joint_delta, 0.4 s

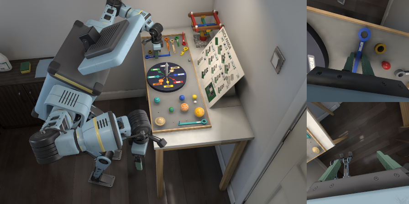R joints 12 124 32 102 123 -92 28, 445 -400 321, 0 0 -100, 0 -100 0, 110. L joints 106 99 -95 117 -97 72 -145, 335 517 20, -1 -1 -100, -28 96 0, 23. Torso joints 354. Base. Camera 606 -919 1299, -13 62 -77, 98 18 -3

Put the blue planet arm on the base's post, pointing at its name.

L500500500500499500500496 B500500500
